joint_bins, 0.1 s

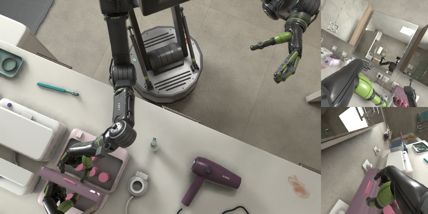R joints 44 12 11 83 -60 -90 119, 554 -555 195, 61 -62 -49, -71 -70 0, 37, tips 15 11 124, 14 82 125, 6 44 74, -10 40 66, -22 40 59. L joints 37 31 -4 124 72 -58 59, 471 103 363, 12 -96 -24, -93 -2 -35, 96, tips 15 12 123, 21 -106 124, 4 -106 125, -13 -107 122, -28 -104 102. Torso joints 424. Camera 633 -288 1089, -20 8 -98, 37 93 0

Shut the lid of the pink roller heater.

131 129 129 123 128 130 130 90 128 128 128 128 128 128 128 128 128 128 128 128 128 128 128 128 128 128 128 128 128 128 255 128 128 128 128 128 128 128 128 128 128 128 128 128 128 128 128
